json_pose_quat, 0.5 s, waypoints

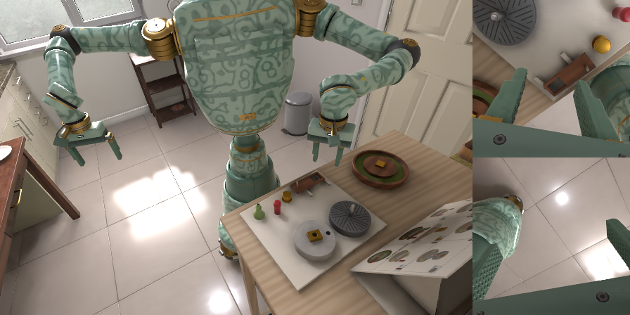R 260 -503 254, 0 0 -100, -1 -100 0, 110. L 417 181 225, 0 0 -100, -57 -82 0, 50. Base. Camera 928 -99 738, -75 3 -66, 14 98 -11
{"right": {"position": [0.260, -0.503, 0.254], "rotation": [0.000, 1.000, -0.005, 0.000], "gripper": 0.110}, "left": {"position": [0.417, 0.181, 0.225], "rotation": [0.001, -0.955, 0.298, 0.003], "gripper": 0.050}, "base": [0.000, 0.000, 0.000]}

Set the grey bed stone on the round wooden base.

{"right": {"position": [0.260, -0.503, 0.253]}, "left": {"position": [0.490, 0.242, 0.159], "rotation": [0.001, -0.955, 0.298, 0.001]}}
